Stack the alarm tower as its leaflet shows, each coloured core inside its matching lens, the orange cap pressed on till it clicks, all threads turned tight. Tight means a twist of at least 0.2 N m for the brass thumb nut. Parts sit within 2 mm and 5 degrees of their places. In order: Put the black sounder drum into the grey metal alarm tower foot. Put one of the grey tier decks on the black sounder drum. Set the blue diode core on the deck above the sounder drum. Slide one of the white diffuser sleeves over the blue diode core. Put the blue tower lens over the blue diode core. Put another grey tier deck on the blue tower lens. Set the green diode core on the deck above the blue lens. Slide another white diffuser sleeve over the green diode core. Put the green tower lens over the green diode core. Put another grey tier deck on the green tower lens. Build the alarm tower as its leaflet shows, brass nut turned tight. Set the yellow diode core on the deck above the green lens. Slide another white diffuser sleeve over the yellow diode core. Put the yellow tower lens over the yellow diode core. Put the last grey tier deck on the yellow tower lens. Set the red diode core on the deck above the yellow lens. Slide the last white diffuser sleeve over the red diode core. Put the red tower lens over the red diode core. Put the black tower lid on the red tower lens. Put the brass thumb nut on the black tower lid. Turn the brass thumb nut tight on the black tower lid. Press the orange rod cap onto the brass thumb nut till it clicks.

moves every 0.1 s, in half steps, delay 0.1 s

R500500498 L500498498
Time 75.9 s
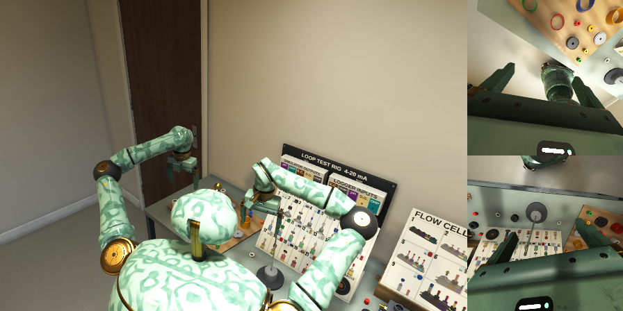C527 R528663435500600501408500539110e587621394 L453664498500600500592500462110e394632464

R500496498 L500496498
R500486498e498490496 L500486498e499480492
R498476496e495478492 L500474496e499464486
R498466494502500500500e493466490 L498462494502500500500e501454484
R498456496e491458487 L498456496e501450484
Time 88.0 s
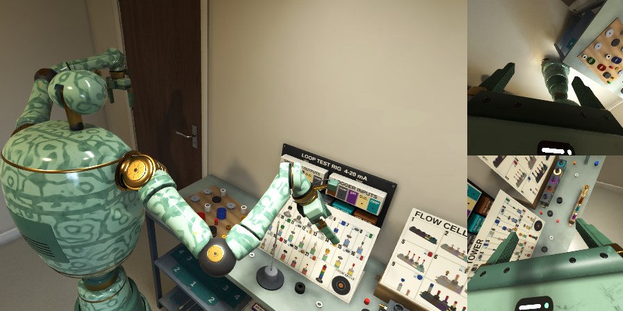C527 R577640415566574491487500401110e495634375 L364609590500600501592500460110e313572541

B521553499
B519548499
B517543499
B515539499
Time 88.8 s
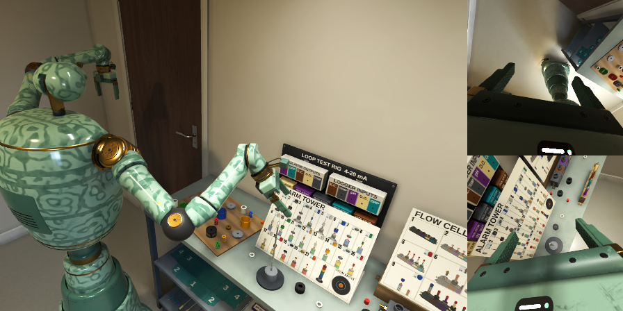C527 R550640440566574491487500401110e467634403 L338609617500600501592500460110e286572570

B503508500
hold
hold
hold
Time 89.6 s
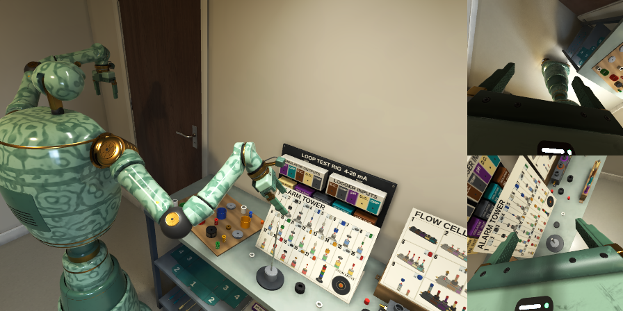C527 R548640442566574491487500401110e464636407 L336609618500600501592500460110e283572573

Re506538534
Re506534536
hold
Re503510512
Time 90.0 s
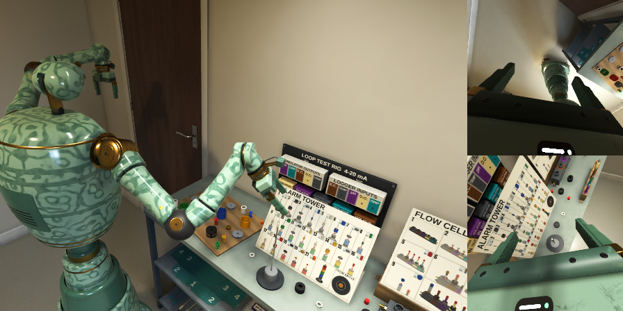C527 R548640442566574491487500401110e465644414 L337609618500600501592500460110e283572573

hold
hold
hold
hold
R489510509500500500460
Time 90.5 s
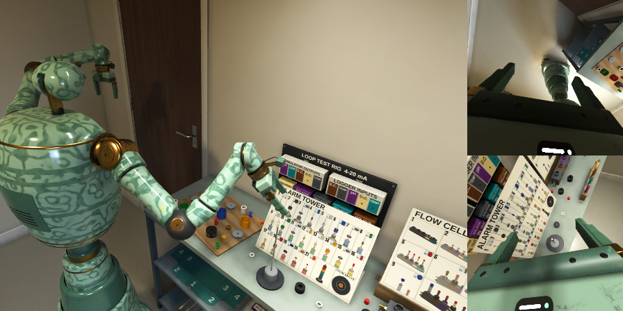C527 R548640442566574491487500401110e465645415 L337609618500600501592500460110e283572573

R477522519500500500460
R458542535500500500462
R443556546
R435566552
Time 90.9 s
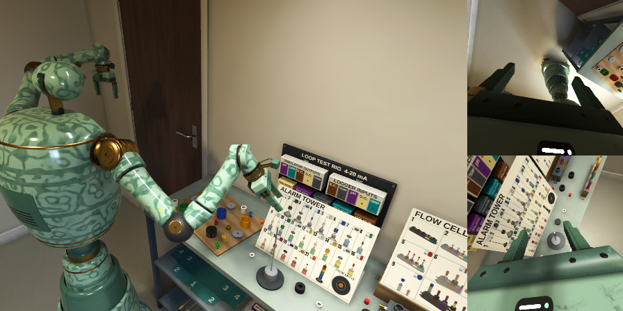C527 R544645446566574491487500401064e463648415 L337609618500600501592500460110e283572573

R431570556
R431570556
R429570557e466534502
R430570559500498500500e466534506
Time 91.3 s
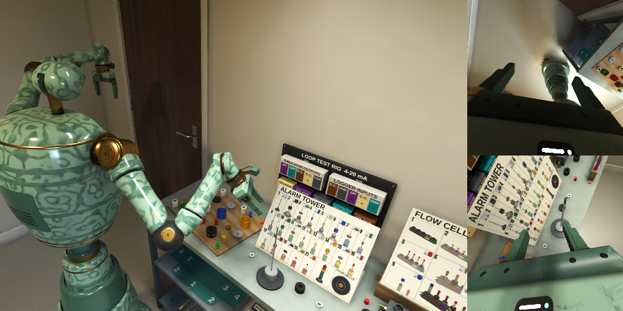C527 R530659458567574491486500401064e455656413 L336609618500600501592500460110e283572573

R432568558e470532508
R431570556
R431570556
R431570556502498502500
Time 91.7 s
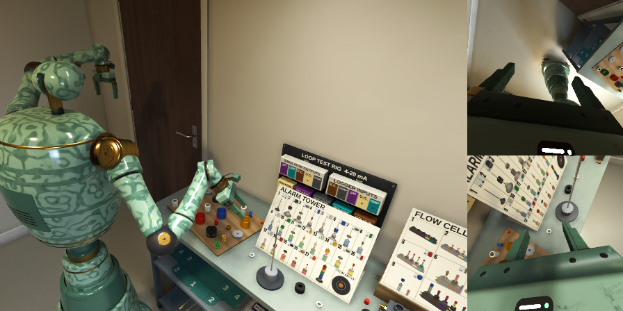C527 R515674470567574491487499401064e449662415 L336609618500600501592500460110e283572573

R431570556
R431570556
R431570556
R429568557
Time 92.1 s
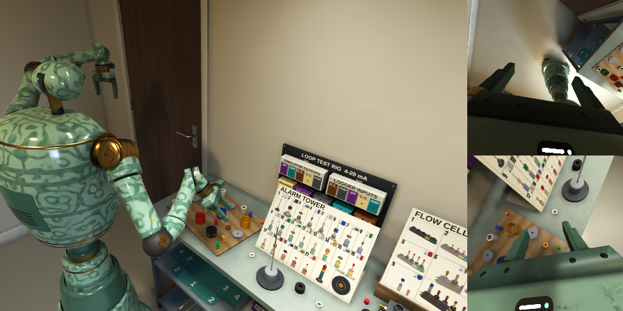C527 R501689482567574492488500401064e444669419 L336609618500600501592500460110e283572573

R431568556
R437572554
R447572547
R470562528
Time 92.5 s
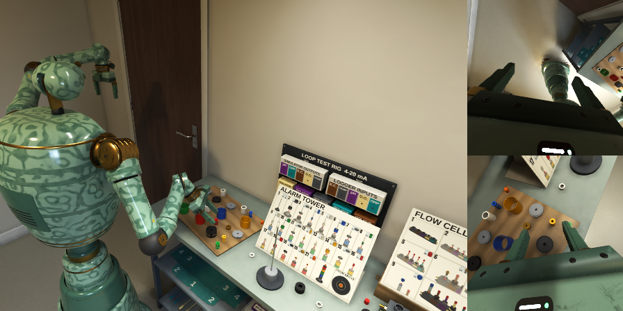C527 R487704494567574492487500401064e438676428 L336609618500600501592500460110e283572573

R491546511
R502524500
hold
hold
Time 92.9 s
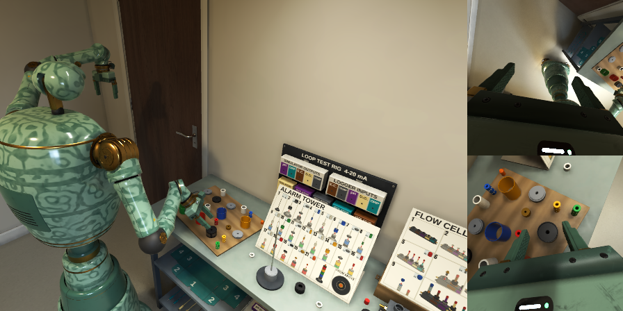C527 R484714498567574492488500401064e438677430 L337609618500600501592500460110e283572573

hold
hold
R504510498
R510524497
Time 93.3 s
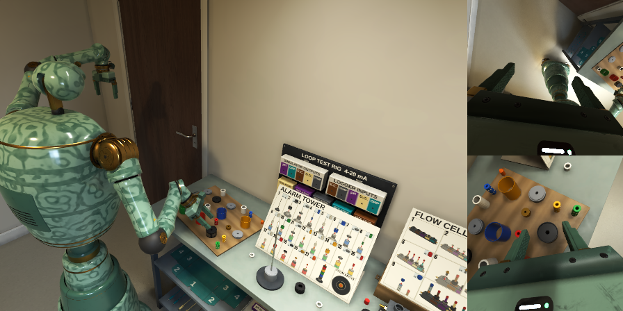C527 R484714498566574492488500401064e438677430 L336609618500600501592500460110e283572573

R512540497
R512550499500498500500
R506546500
R502532500
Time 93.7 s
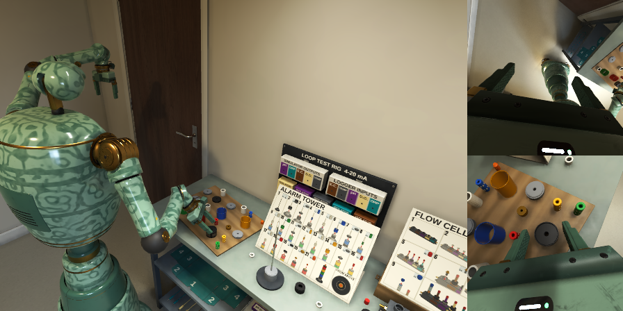C527 R486721497567574492488500401064e440676430 L336609618500600501592500460110e283572573

R500518500
R500510500
R500504500
hold
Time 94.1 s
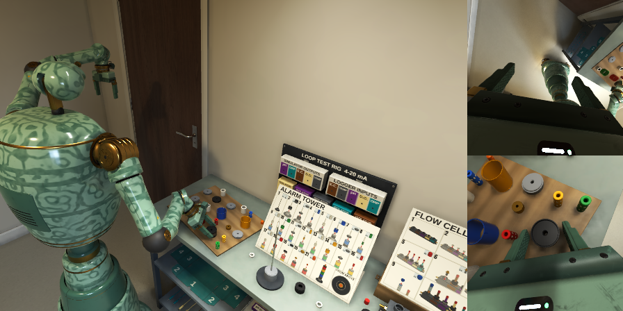C527 R486726497567574492488500401064e441675430 L336609618500600501592500460110e283572573

R498500498
R498500498500500500481
hold
hold
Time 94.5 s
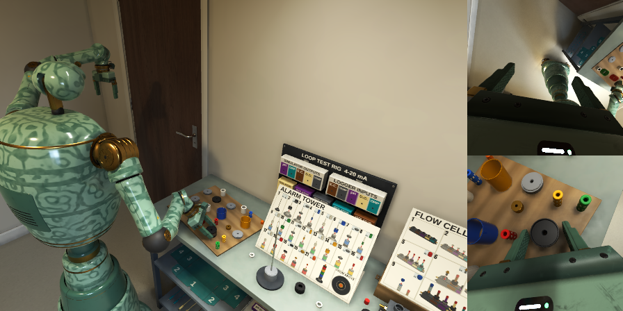C527 R486727497567574492489500401052e441675430 L336609618500600501592500460110e283572573

hold
R500496500
R500482500500500500494
R500464500
R502434498
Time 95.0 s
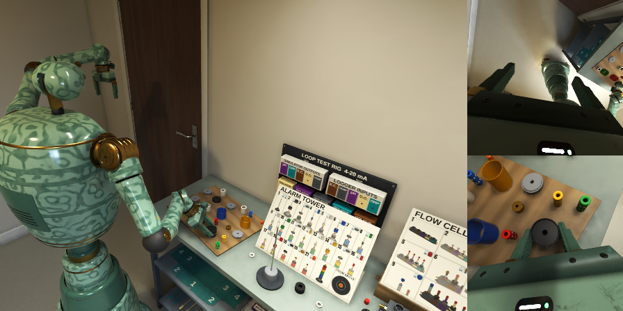C527 R486725497567574493489500401049e441675430 L337609618500600501592500460110e283572573

R506410496
R521404481
R540408463
R555416450
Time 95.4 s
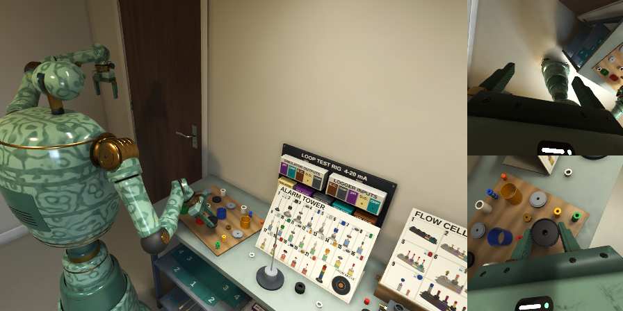C527 R488709496566575493489500401049e440675428 L336609618500600501592500460110e283572573

R560424442500502500500
R562430440
R564430440498502498500
R564428440498502498500
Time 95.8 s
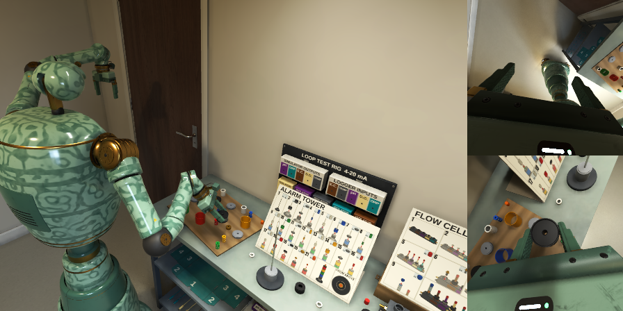C527 R500693484566575493488501401049e445669420 L337609618500600501592500460110e283572573

R564428440
R564430440500502500500
R564428440
R562428440
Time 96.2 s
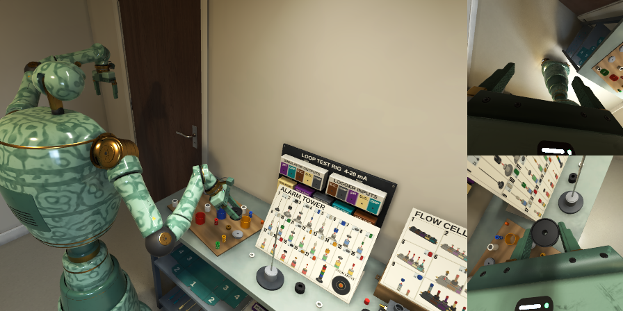C527 R513678472566575492488500401049e449661414 L336609618500600501592500460110e283572573

R562428440500502498500
R564430440e520478497
R564430440e524478500
R564430440e526476502
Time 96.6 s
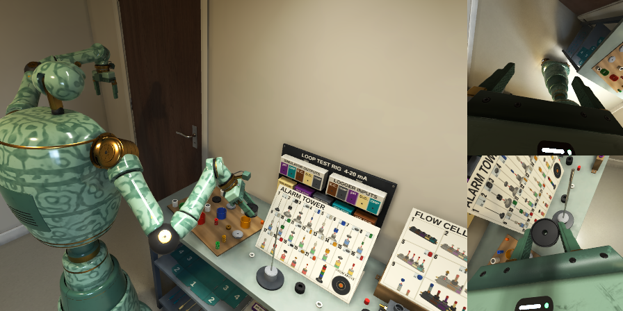C527 R527663459566575492487500401049e453655411 L336609618500600501592500460110e283572573

R564438438
R566460436500502498500
R566486438
R547510457
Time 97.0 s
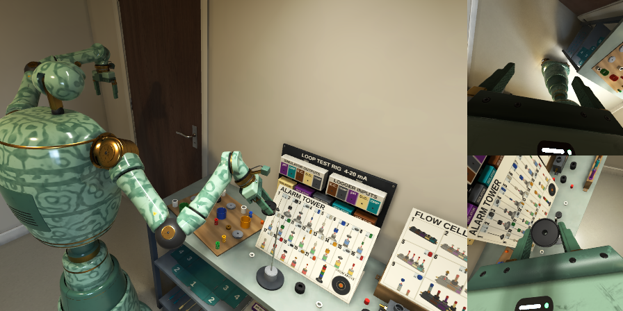C527 R540651446566575491487500401049e458650411 L336609618500600501592500460110e283572573

R525522478
R506520494
R500508498
hold
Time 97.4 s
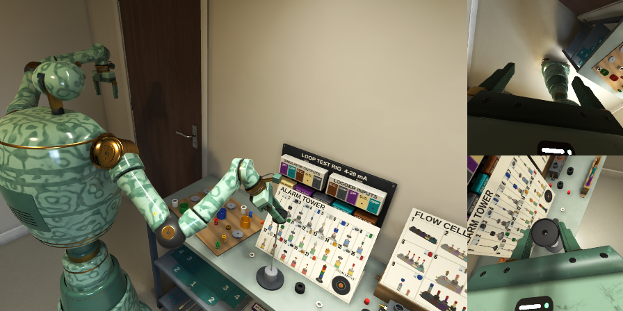C527 R547654440566574491486500401049e458650411 L337609618500600501592500460110e283572573

hold
R498506500
R498514500
R498522500
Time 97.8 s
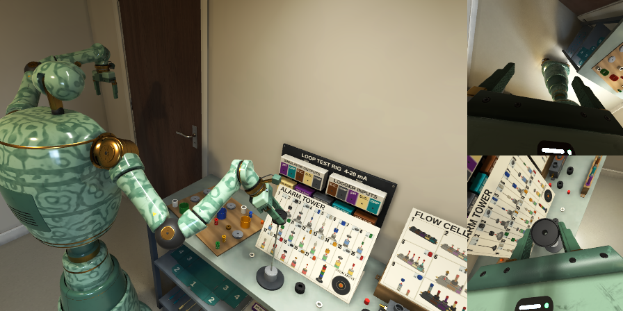C527 R547655440566574491486500401049e458651411 L337609618500600501592500460110e283572573

R498532500
R500552500
R500572498
R498584498
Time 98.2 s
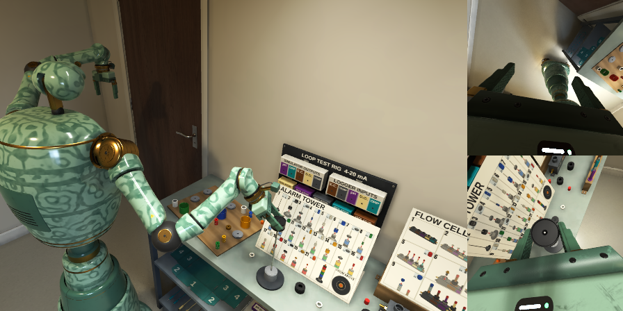C527 R547664441566574491486500401049e455653411 L337609618500600501592500460110e283572573

R498586498
R498586498
R498586498e476526508
R498588498
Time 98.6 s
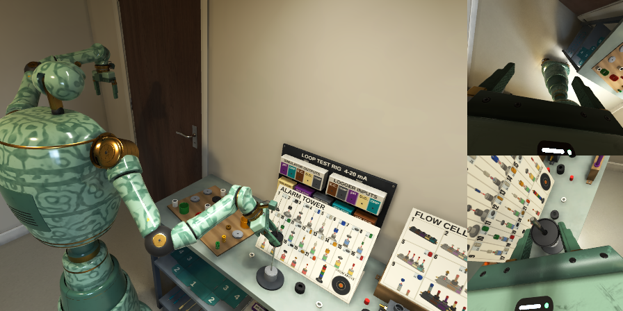C527 R547682441566574491486500401049e450658411 L336609618500600501592500460110e283572573

R498588498
R496586498
R496586498
R498584498
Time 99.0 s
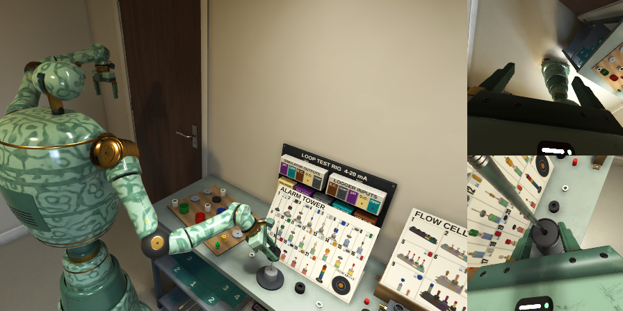C527 R547701441567574491486500401049e446663412 L337609618500600501592500460110e283572573

R496578498e493518520
R496558498e495516518
R496536498
R496520498
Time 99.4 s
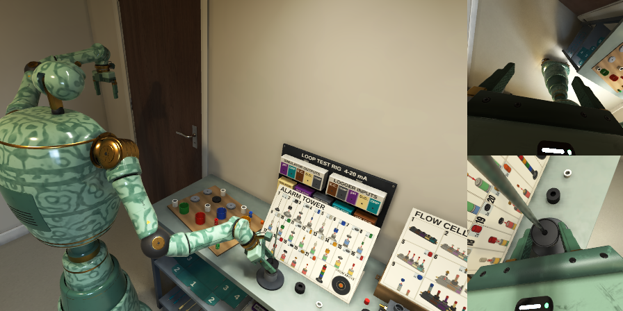C527 R547715441567574491486501401049e445666416 L337609618500600501592500460110e283571573

R496512498
hold
R496500496
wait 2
R498498500500500500500
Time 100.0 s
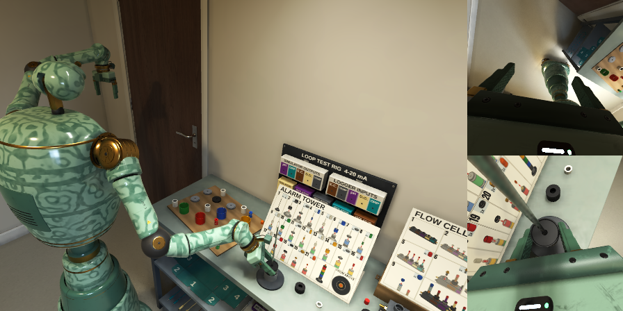C527 R547718441567574491486500401049e445666417 L337609618500600501592500460110e283572573

hold
hold
hold
R500498500500500500500
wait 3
R500498500500500500515
hold
hold
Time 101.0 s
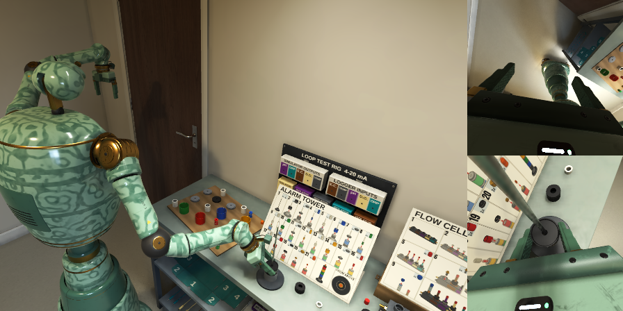C527 R548718441567574491487500401057e445666417 L337609618500600501592500460110e283572573

hold
R496498498
R482494499500502502500
R464488502
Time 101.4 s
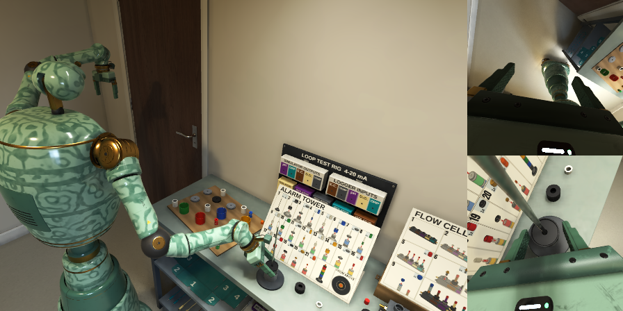C527 R547717441567574491487500401064e444666417 L337609618500600501592500460110e283572573

R441476510
R427464523
R441454548e462520506
R466446570e492524531
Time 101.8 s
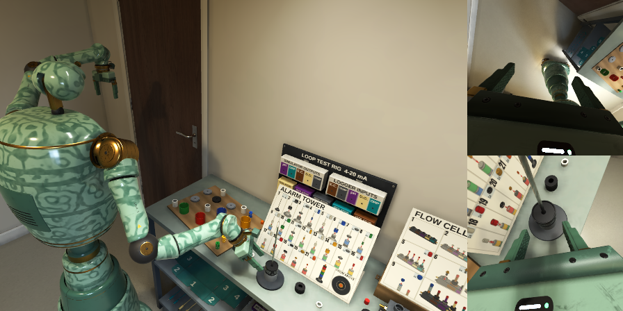C527 R534712444566574491486500401064e436668413 L336609618500600501592500460110e283572573

R488444587e517524547
R494448593500498500500e530522556
R490454597e528522564
R478468600e518522569
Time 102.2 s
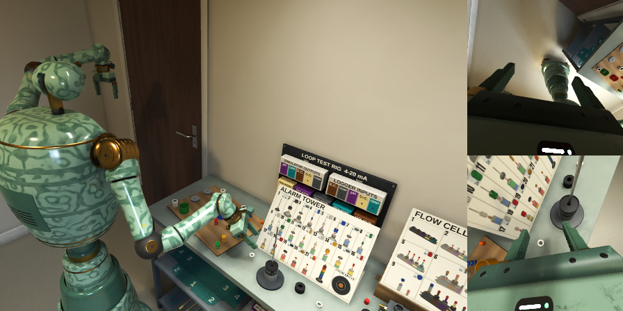C527 R531701462567574491487500401064e437673421 L337609618500600501592500460110e283572573

R466490600500498500500e506524568
R458512595e494524563
R451530587e481524553
R449544579
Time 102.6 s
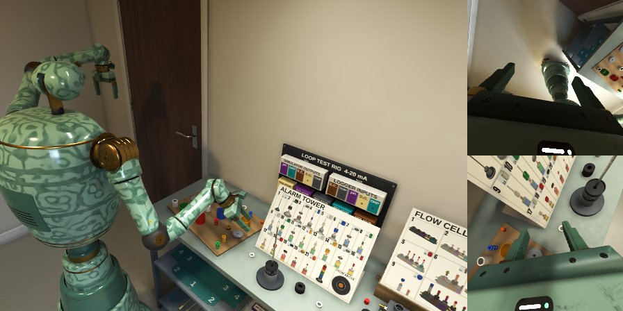C527 R524700482567574491487500401064e439678435 L337609618500600501592500460110e283572573

R450554569500498500500
R460556559
R478548535
R495536514
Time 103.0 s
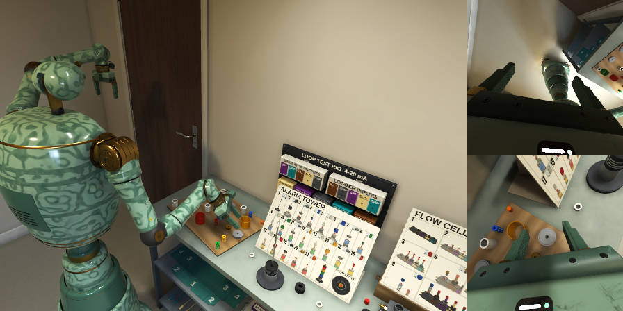C527 R515711496567574491488499401064e434682443 L336609618500600501592500460110e283572573

R502520502
hold
hold
hold
hold
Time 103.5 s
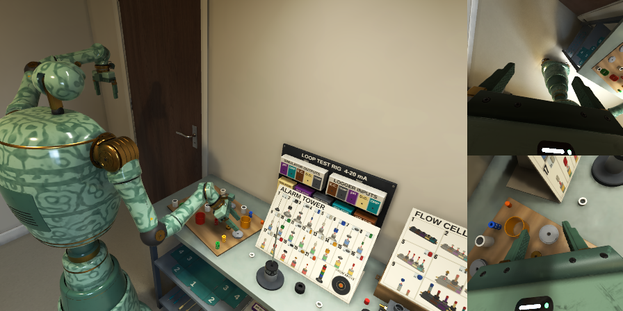C527 R515714497567574492488500401064e434682444 L336609618500600501592500460110e283572573

hold
R500498498
hold
R500498498
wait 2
R504510498
R508526497
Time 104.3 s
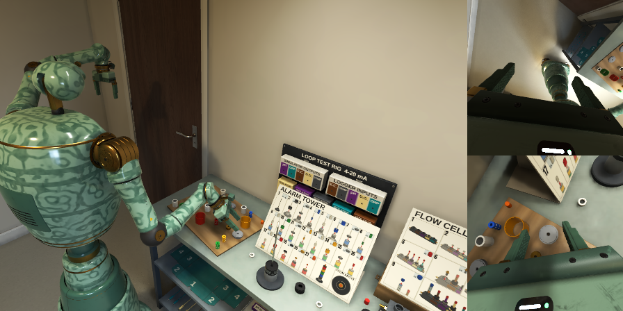C527 R515714497567574492488500401064e434682444 L336609618500600501592500460110e283572573

R508544497
R508554497
R504546498
R500534500
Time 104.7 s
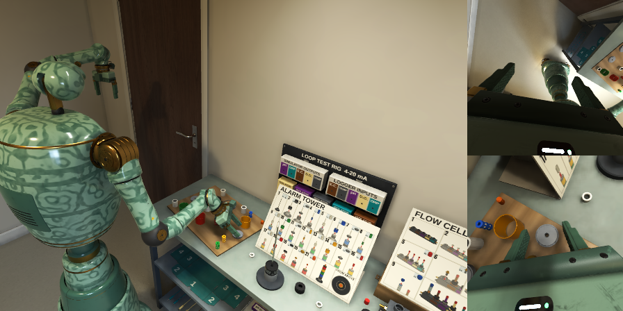C527 R517724496567574491488500401064e436681443 L337609618500600501592500460110e283572573

R500520500
R500512500
hold
hold
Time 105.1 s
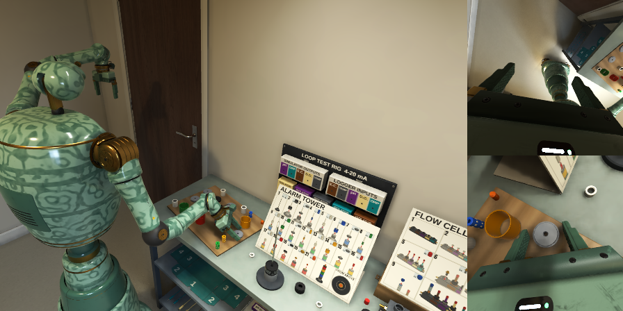C527 R517728496567574492488500401064e436681443 L336609618500600501592500460110e283572573

R498498498500500502482
hold
R500500500
hold
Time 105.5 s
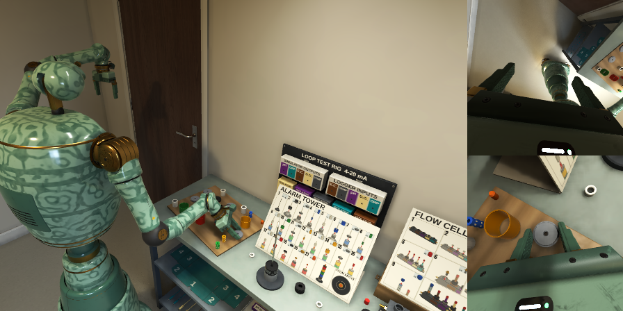C527 R517728496566575492488500401049e436681443 L336609618500600501592500460110e283572573

R500498500
R500484500500500500496
R500466500
R500436498
R504412494500498500500
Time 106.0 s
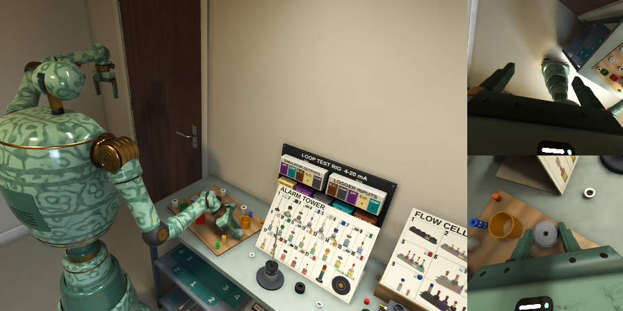C527 R517725496566575492488500401049e436681443 L337609618500600501592500460110e283572573

R511402481500496500500
R522404465500492500500e509492481
R529410450500488500500
R534416440500486498500
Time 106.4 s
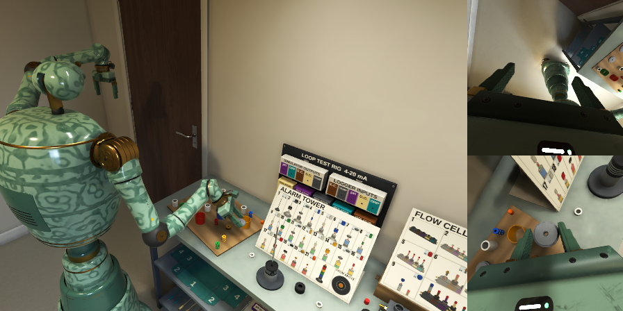C527 R519705493566575494491500400049e437680441 L336609618500600501592500460110e283572573

R536418436500488498500
R536418436500490500500
R536418436
R536418436
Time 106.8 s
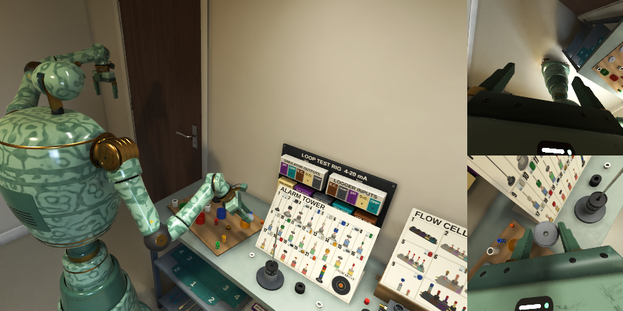C527 R526688480567574501501500400049e442675431 L336609618500600501592500460110e283572573

R536418436500504500500e532480494
R536418436500508500500e534480502
R536418436500512500500e540476505
R536418434498514500500e544470505
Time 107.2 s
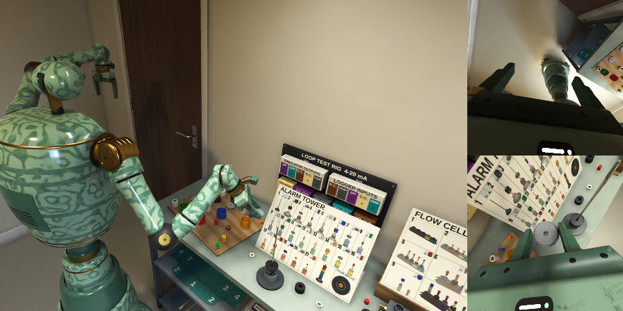C527 R533671466567575500499500400049e449670429 L336609618500600501592500460110e283572573

R536422432498516500500e546468505
R538428429500516498500e544466501
R541454425500512498500e529470490
R541482425
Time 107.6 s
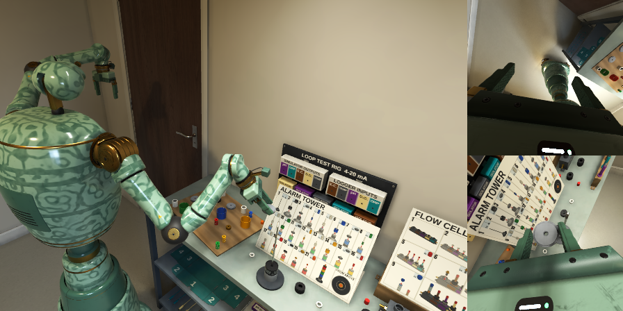C527 R541655452566575493489500401049e459663429 L336609618500600501592500460110e283572573

R529510446
R514524471500502500500
R503520490
hold
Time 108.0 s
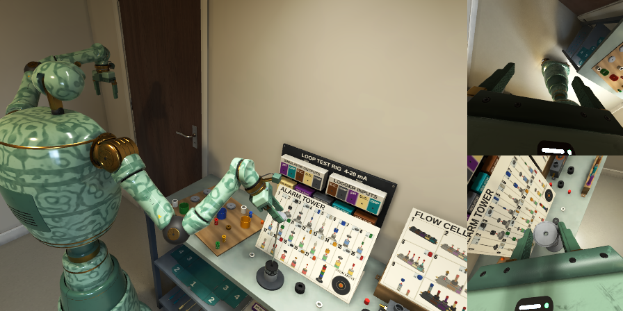C527 R547655441566575491486500401049e459661426 L337609618500600501592500460110e283572573

hold
hold
hold
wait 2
R500500502
